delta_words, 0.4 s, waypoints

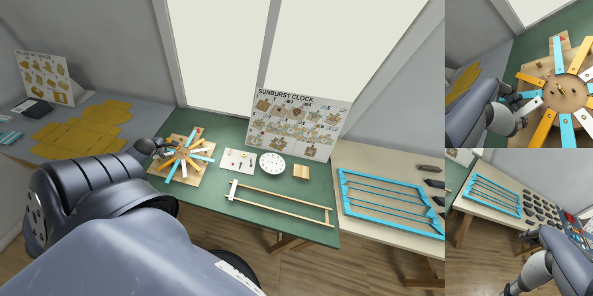R 563 463 -145, 0 100 0, 63 0 78, 96, tips 15 -12 123, 21 106 124, 4 106 125, -13 107 122, -28 104 102. L -286 648 477, -1 100 5, 22 5 -97, 14, tips 15 -32 124, 23 -62 125, 6 -60 126, -10 -42 56, -22 -42 51. Base. Head 39 52. Camera 705, 0 78 62, 100 0 0

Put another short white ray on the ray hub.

R right 0t500500500i500500500m500500500r500500500l500500500 L down 2 near 1 cw 1 close 13t500491497i500503499m499505498r499500500l501501501 B500500500
